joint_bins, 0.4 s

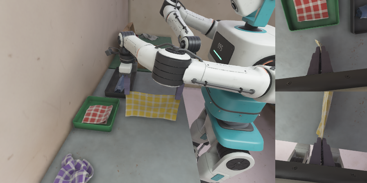R joints 110 10 -101 124 102 -73 110, 263 3 170, 0 0 -100, 1 -100 0, 3. L joints 97 7 -98 70 -81 86 63, 513 3 170, 0 0 -100, 0 -100 0, 3. Torso joints 388. Base. Camera 408 623 624, 7 -81 -58, -99 -12 4

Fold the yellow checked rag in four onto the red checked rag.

125 142 121 141 120 130 127 0 124 113 127 113 126 126 128 0 128 128 128 128
